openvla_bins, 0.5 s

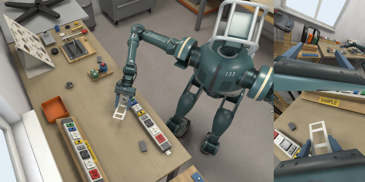R -83 90 1260, -20 97 12, -95 -22 20, 58. L 648 249 879, -98 21 -5, -21 -85 48, 110. Base. Camera 1893, -2 -62 -78

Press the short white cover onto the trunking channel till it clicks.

153 118 137 125 82 71 120 128 128 128 128 128 128 255 128 128 128
